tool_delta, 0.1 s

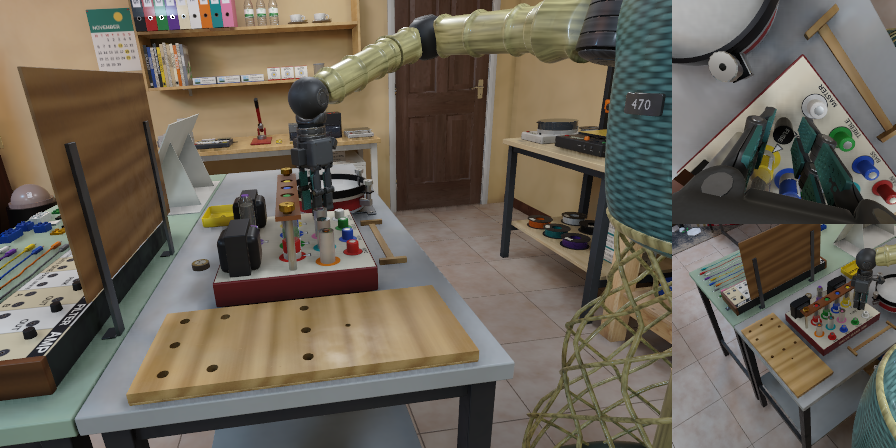R -59 268 919, 1 100 0, 62 0 -78, 32. Base. Camera 361, -2 33 94, 100 6 0

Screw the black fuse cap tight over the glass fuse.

R500500500500500450500 B500500500
